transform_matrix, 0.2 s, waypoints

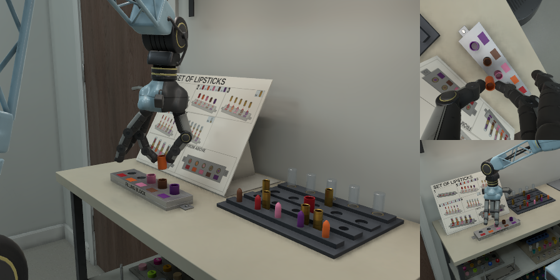R 561 253 91, -4 3 -100, -69 72 5, 17, tips 0 -21 175, 30 95 176, 0 19 178, -30 102 174. Camera -8 -517 327, 67 71 -21, 73 -69 0
matrix: -0.724 -0.689 -0.038 0.561 -0.690 0.723 0.031 0.253 0.007 0.049 -0.999 0.091; gripper: 0.017; thumb: 0.000 -0.021 0.175; index: 0.030 0.095 0.176; middle: 0.000 0.019 0.178; ring: -0.030 0.102 0.174

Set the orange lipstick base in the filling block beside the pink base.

matrix: -0.723 -0.690 -0.040 0.548 -0.691 0.722 0.038 0.301 0.003 0.055 -0.998 0.080; gripper: 0.002; thumb: 0.000 -0.013 0.172; middle: 0.000 0.005 0.173; ring: -0.030 0.108 0.170
